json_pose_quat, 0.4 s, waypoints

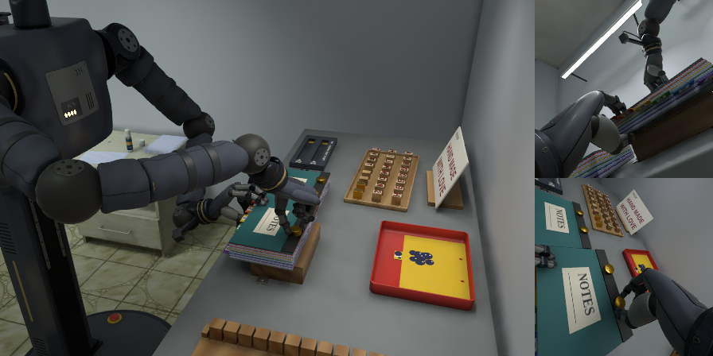R 620 11 891, 0 0 -100, 70 72 0, 10, tips 14 29 124, 16 63 125, 6 45 63, -10 43 56, -22 41 51. L 501 117 848, 98 3 -19, -19 -1 -98, 35, tips 15 -22 124, 23 -72 125, 6 -72 124, -11 -43 56, -22 -42 51. Base. Camera 854 -807 1433, -30 84 -45, 94 33 -2
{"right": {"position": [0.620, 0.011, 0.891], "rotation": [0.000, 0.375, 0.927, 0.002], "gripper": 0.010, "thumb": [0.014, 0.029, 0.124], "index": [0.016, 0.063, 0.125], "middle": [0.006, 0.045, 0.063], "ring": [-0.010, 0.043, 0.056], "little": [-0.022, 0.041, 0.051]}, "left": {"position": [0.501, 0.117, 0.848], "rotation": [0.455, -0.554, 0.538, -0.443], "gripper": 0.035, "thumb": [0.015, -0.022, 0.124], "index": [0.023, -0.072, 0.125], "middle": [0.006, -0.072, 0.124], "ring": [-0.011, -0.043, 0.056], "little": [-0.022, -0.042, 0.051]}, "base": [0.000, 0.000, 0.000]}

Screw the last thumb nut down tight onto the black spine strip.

{"right": {"position": [0.620, 0.011, 0.893], "rotation": [0.043, 0.334, 0.942, -0.004], "gripper": 0.013, "thumb": [0.013, 0.027, 0.124], "index": [0.016, 0.065, 0.125], "ring": [-0.010, 0.044, 0.055], "little": [-0.021, 0.041, 0.051]}, "left": {"position": [0.502, 0.117, 0.848], "rotation": [0.452, -0.556, 0.540, -0.441], "gripper": 0.020, "thumb": [0.022, -0.073, 0.097], "index": [0.021, -0.048, 0.117], "middle": [0.005, -0.050, 0.116], "little": [-0.021, -0.041, 0.051]}}
